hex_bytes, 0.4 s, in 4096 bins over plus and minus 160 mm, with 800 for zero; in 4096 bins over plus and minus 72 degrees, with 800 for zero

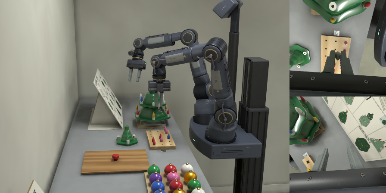R -67 460 2142, -17 91 -37, -91 0 42, 42. L 73 510 1776, 0 100 0, 100 0 9, 11. Base. Camera 1524, 0 26 97, 100 0 0

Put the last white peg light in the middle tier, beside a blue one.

7FD8048018008008009DEBF474A6C2800800800EE1800800800
